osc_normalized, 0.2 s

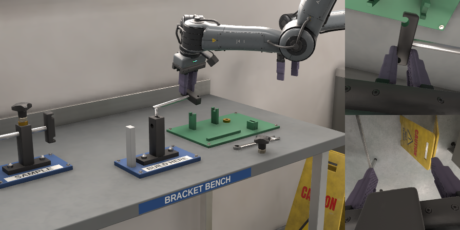R 554 -335 58, 0 0 -100, 0 -100 0, 94. L 529 305 125, 24 -14 -96, 17 98 -10, 20. Base. Camera -631 1628 557, 65 -70 -28, -74 -68 -1

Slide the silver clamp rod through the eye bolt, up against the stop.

[0.000, 0.000, 0.000, 0.000, 0.000, 0.000, -1.00, -0.223, 0.139, 0.127, -0.063, -0.411, 0.027, 1.00, 0.000, 0.000, 0.000]
